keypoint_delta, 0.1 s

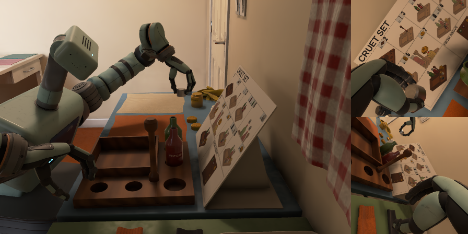R -187 311 462, 40 91 8, 63 -33 70, 40, tips 13 13 104, 18 66 105, 4 65 105. L 13 289 960, 0 100 1, -97 0 26, 24, tips 13 -20 105, 18 -56 105, 3 -56 105. Base. Camera 482, -1 37 93, 100 2 0

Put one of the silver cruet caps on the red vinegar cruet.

R500500500502498503497501497t500500500i500500500m500500500 L490498455515499498486499501t501483496i499510497m500506498 B500500500
